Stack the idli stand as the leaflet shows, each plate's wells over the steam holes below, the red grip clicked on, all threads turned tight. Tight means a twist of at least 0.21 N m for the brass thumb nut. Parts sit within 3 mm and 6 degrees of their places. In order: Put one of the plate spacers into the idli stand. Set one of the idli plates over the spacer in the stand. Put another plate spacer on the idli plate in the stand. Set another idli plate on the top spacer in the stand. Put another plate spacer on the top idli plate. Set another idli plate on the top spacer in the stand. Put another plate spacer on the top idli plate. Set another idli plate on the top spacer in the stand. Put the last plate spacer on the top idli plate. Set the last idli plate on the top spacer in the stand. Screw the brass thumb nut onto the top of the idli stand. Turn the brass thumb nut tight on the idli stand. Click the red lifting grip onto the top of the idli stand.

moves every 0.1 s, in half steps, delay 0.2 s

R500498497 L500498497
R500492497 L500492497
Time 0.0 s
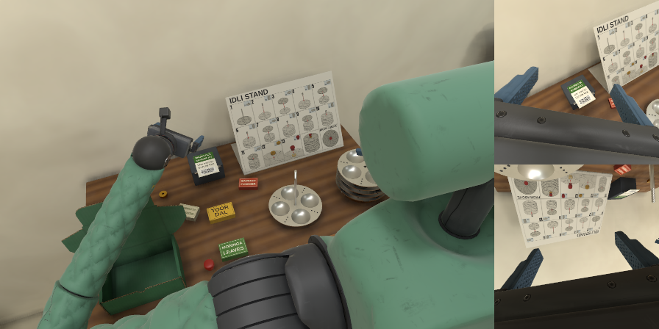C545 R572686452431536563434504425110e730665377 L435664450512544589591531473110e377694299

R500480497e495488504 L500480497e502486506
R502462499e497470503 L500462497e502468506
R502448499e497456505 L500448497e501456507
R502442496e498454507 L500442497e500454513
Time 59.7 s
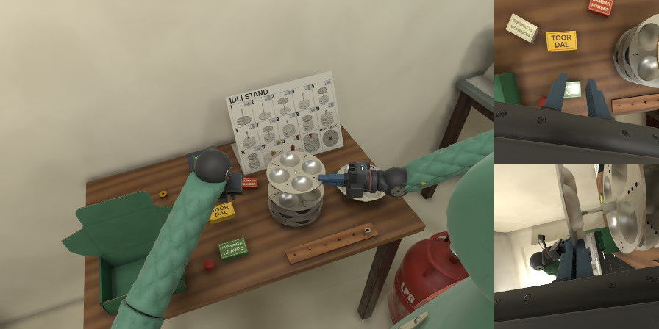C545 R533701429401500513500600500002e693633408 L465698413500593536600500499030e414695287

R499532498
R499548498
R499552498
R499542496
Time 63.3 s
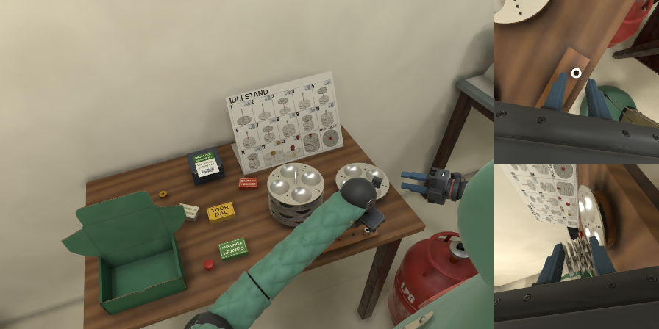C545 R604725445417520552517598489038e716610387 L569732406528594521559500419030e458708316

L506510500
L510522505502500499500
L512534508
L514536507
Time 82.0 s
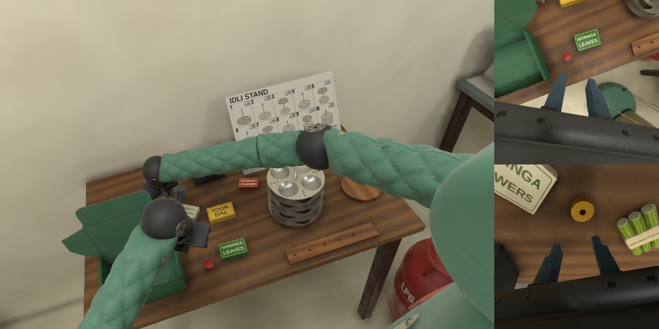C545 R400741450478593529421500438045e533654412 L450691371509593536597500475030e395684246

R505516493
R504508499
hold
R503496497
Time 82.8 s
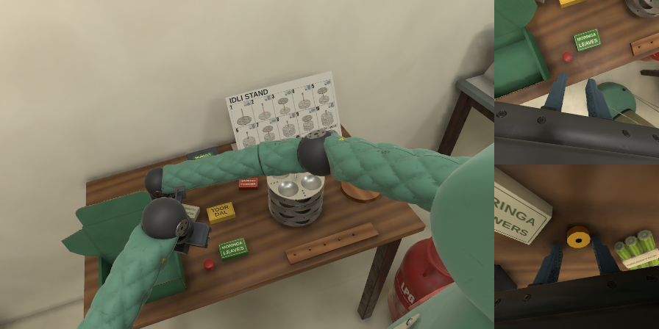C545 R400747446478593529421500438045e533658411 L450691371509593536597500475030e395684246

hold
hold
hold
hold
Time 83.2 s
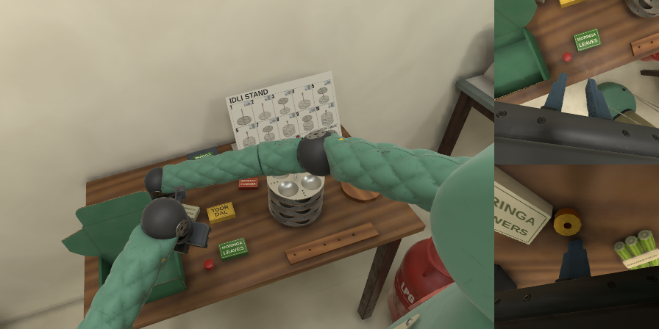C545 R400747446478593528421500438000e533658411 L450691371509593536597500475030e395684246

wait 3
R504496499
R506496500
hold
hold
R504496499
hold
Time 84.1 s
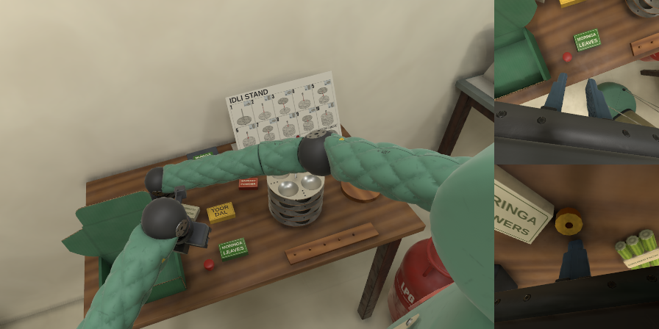C545 R401747446478593528421500438000e533658411 L450691371509593536597500475030e395684246

R504494499501500502540
R503482497501500502540
R504468499500500500540
R503460500500500500540
R503462497498500501523
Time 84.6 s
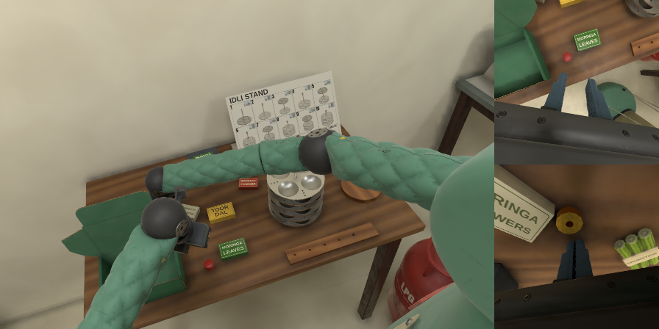C545 R401745446478593529421500438012e534657412 L450691371509593536597500475030e395684246

R503472495498496501500
R506486495500490500500
R511494491500480500500
R515492487500472500500
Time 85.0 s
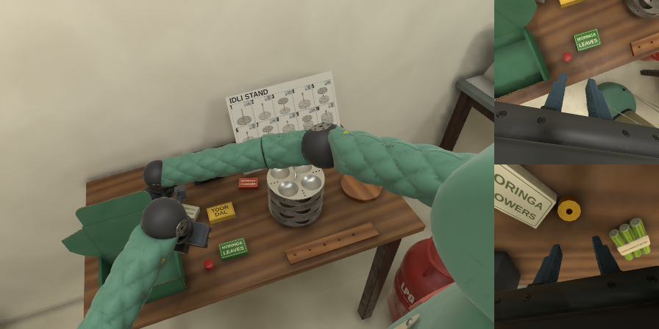C545 R401739445477593528423500437046e536655414 L450691371509593536597500475030e395684246

R520492483500468500500e513498510
R520490480500466500500
R520490480500466500500
R519492479498464501500
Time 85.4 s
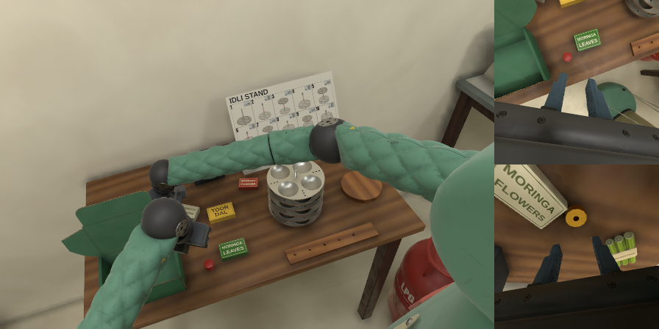C545 R404739443472593523437500422046e541654418 L450691371509593536597500475030e395684246

R519494482498464501500
R519492482499466498500
R519492482499468498500
R519492482500468500500
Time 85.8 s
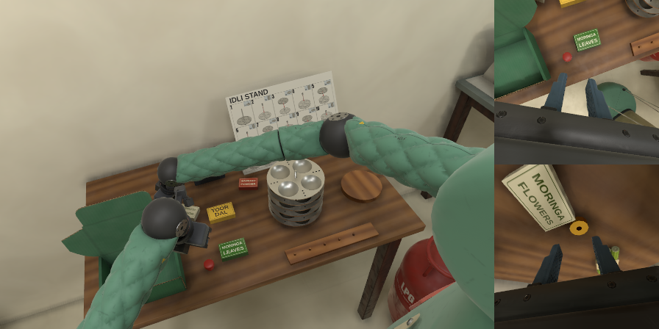C545 R407738439467593515459500409046e548654422 L450691371509593536597500475030e395684246

R514494486498476501500
R511494491498484501500
hold
hold
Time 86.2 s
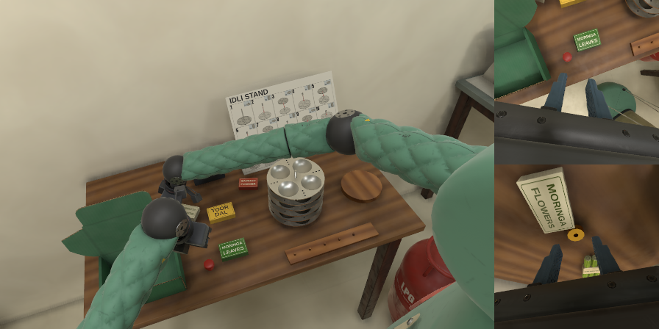C545 R410737436465593508478500403046e552653424 L450691371509593536597500475030e395684246

R503496497
hold
R503498500
R496510501502500499500
R490522503
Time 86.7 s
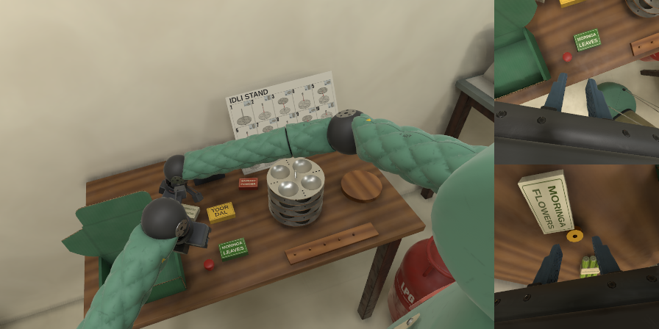C545 R410737435464593507479499402046e553653424 L450691371509593536597500475030e395684246

R487532503
R490536506
R491532502
R498522501
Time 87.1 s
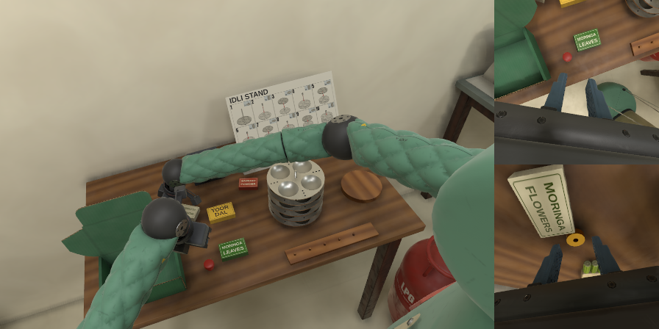C545 R408742436465593507479500402046e550655422 L450691371509593536597500475030e395684246

R503510500
hold
hold
R502496499500500500460
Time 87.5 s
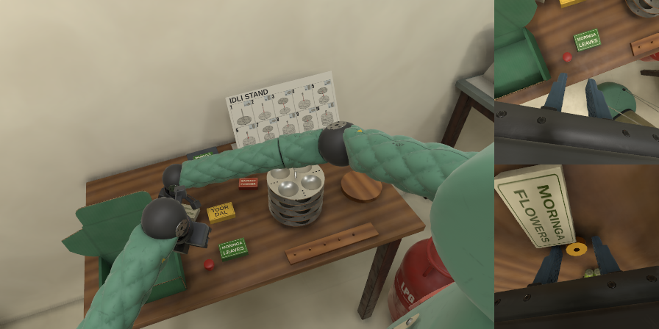C545 R407747437465593507479500402046e547658419 L450691371509593536597500475030e395684246

R502496499500500500460
R503496497500500500460
R504496499500500500464
hold
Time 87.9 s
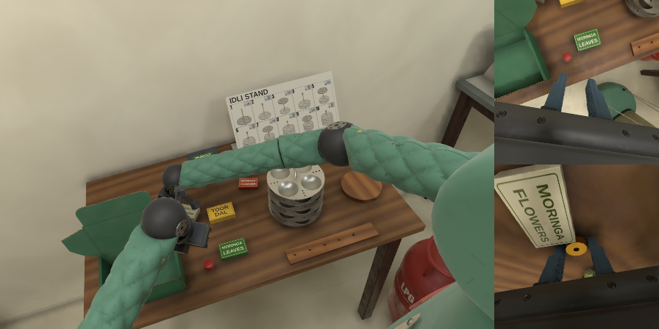C545 R407747437465593507479500402029e547658419 L450691371509593536597500475030e395684246

hold
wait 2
R502480499501500502500 L511498504500496494486
R502464499e488486502 L523500509501494489500
R508448501501504502500 L540502519504490480500
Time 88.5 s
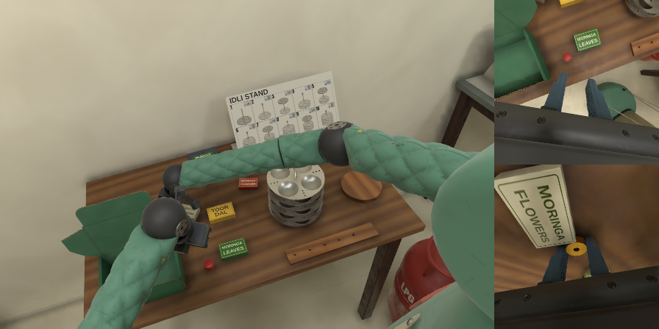C545 R407747437465594507479500402028e547658419 L450691371509593536597500475030e395684246

R524440501500508500500 L553504526506488474500
R554436502500512500500 L561506529507484468500
R579438501500518500500 L564508532507484465500
R601446501499520498500 L564506532508484467500e557558509
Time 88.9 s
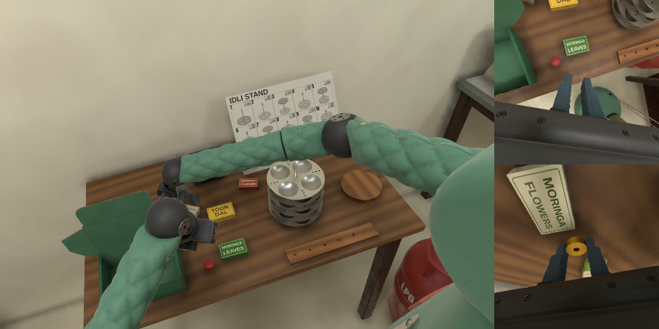C545 R408739437465593509477501403028e551654423 L457692375519590539597488481016e399689248

R602450500497520500500 L561506532508484467500
R603454501499520498500 L563506531510484465500
R602458500499520498500 L558506532508484467500
R602456500500520500500 L558506532507484465500
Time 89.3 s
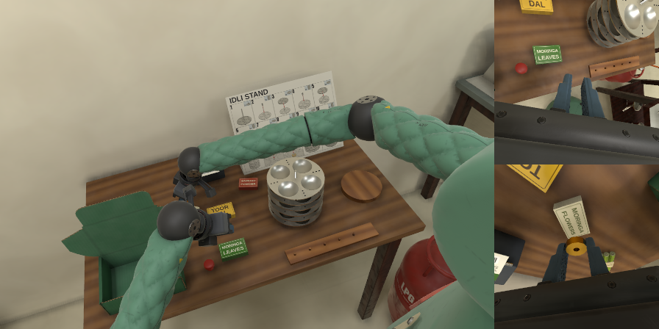C545 R427727437466593514464500407028e570648432 L470693382535581547593464491016e410701249

R605456500500520500500 L560506533507482465500
R605458500499520498500e582478517 L561504532508484467500
R606458502499520498500 L561504532510484465500
R605456500499520498500 L558504532510484465500
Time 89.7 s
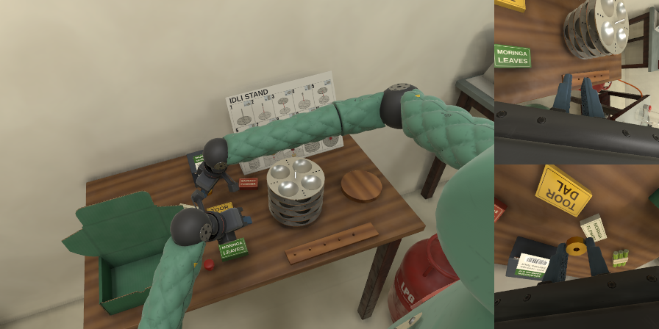C545 R447718438468593519451501413028e589645438 L481695389548568556582442500016e423712249

R604456499499520498500 L556504532508482467500
R604456499499520498500 L554504530508484467500
R602458500500520500500 L554504530508484467500
R602458500500520500500 L551506530508484467500
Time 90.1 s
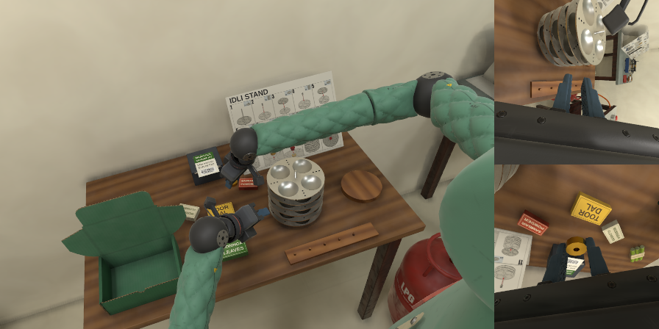C545 R470709438471593523438500421028e609639440 L494696396556551566565424504016e440723249

R602458500499520498500 L551506530508482467500
R604458499499520498500 L549508527508482467500
R602460500500520497500 L546512526507484465500
R604468499500520497500 L545514525509484464500
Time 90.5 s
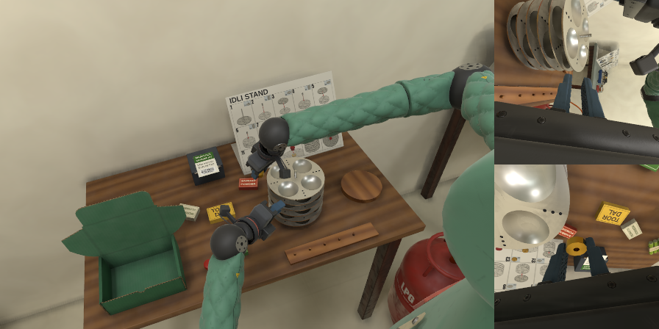C545 R491701438475593526428500431028e629635439 L505698403558533575543410506016e460732247

R595480498500518500500 L541518523510482465500
R567502498500512500500 L535524520508482467500
R536516499500508500500 L528528518507484468500
R510514497 L515526511505488475500
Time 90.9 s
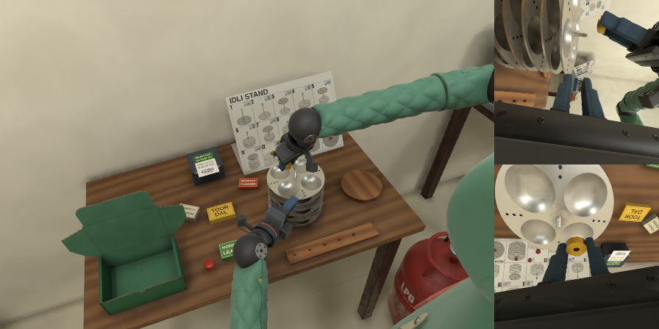C545 R512695439479593530419500442028e648630435 L515701409554514583519402504016e481737245

L504522505504492483500
R497498497 L499514498
hold
hold
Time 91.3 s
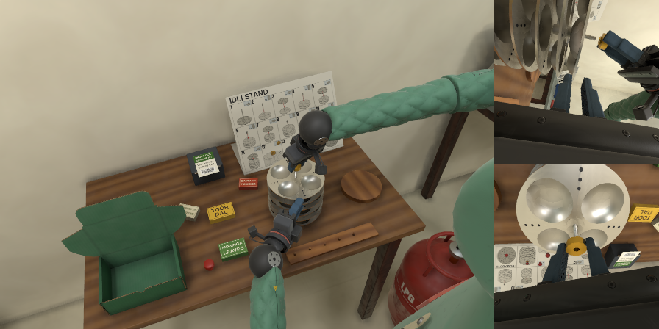C545 R517697439480593530417500444028e652631433 L519707412548501588501400501016e493739241

hold
hold
hold
R497498497 L499498498
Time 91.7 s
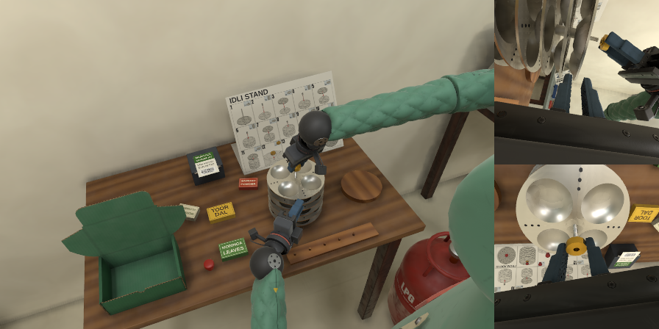C545 R517697439480593530417500444028e652631433 L519708412548500588500400501016e493739241

R495498497 L497498500
hold
R497496497
hold
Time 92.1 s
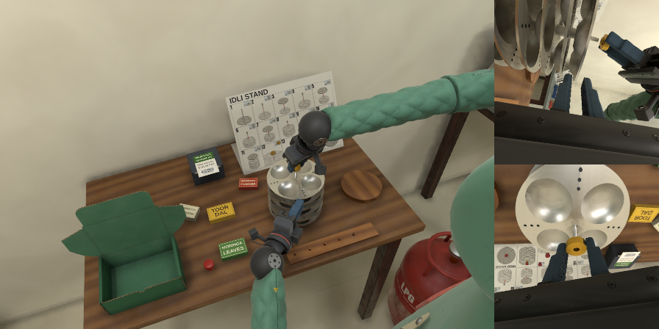C545 R517697439480593530417500444028e652631433 L519708412548500588500400501016e493739241

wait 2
R500500497
R500502497
R500506497
R499508496
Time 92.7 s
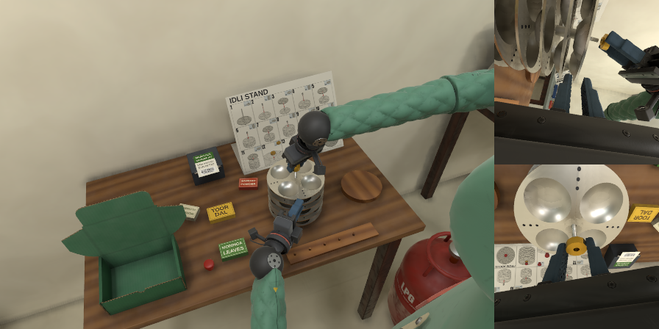C545 R516698439480593530417500444028e652631434 L519708412548500588500400501016e493739241

R499508496
R499508496e494498502
R499508496e494500502
R500506497
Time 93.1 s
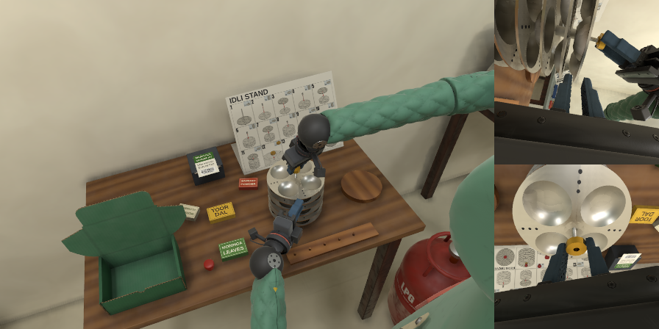C545 R517700439480593530417500444028e651632433 L519708412548500588500400501016e493739241

R500508497
R500508497
R499510496
R499508496
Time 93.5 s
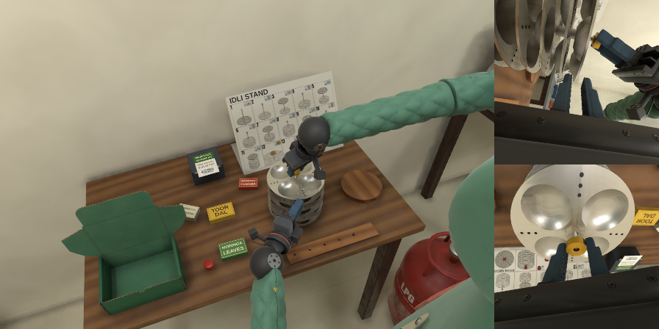C545 R517702439480593530417500444028e651632433 L518708412548500588500400501016e493739241

R499508498
R499508498
hold
R500496497
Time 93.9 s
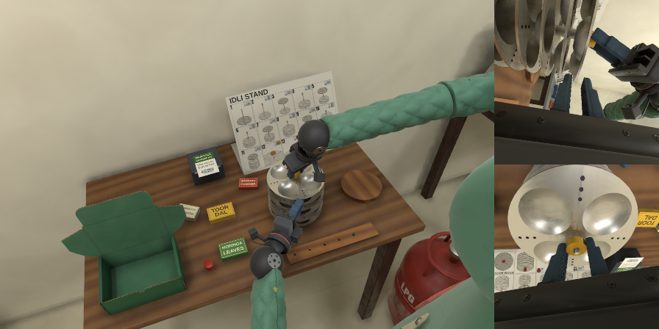C545 R517705439480593530417500444028e651633433 L519708412548500588500400501016e493739241

R499496496
hold
hold
hold
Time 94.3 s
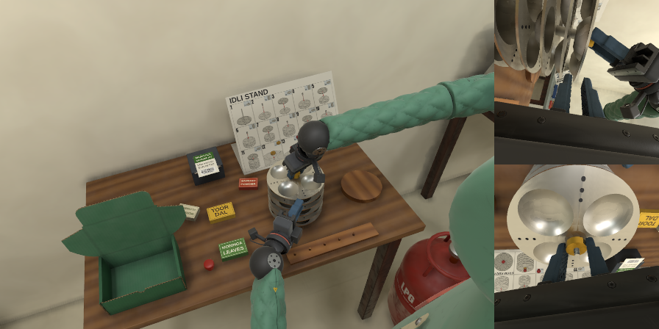C545 R517705439480593530417500444028e651634433 L518708412548501588500400501016e493739241

hold
R499498496500508500500
R499498496500520500500
R499498496500530500500
R499498496499534498500
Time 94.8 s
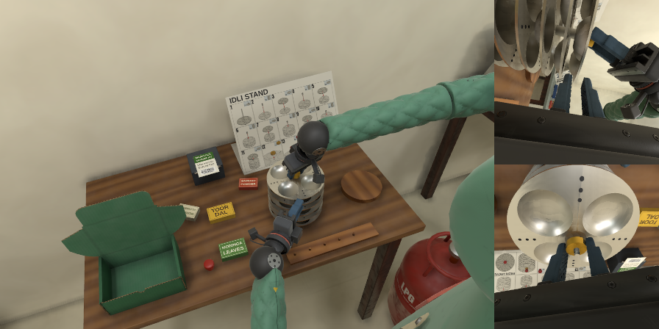C545 R517705439481593531415500448028e651634433 L519708412548500588500400501016e493739241

R499498496500538500500
R499498496500540500500
R499498496500538500500
R499498496500538500500
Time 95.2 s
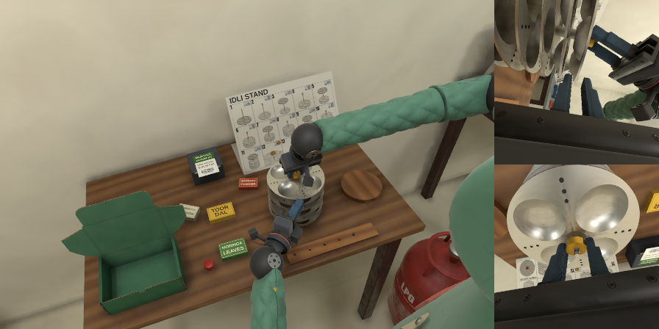C545 R517705439490593535404500471028e646636434 L519708412548500588500400501016e493739241

R499498496498538501500
R499498496500540500500
R499498496500540500500
R499498496500540500500
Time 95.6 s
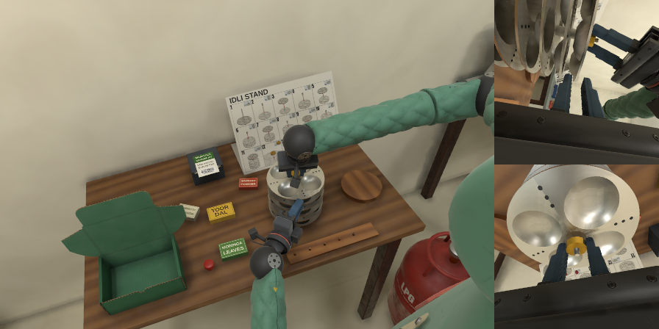C545 R517705439500593536400500498028e641639435 L519708412548500588500400501016e493739241

R500498494500540500500
R502498496498538501500e476510502
R500498497498538501500
R499498496500540500500
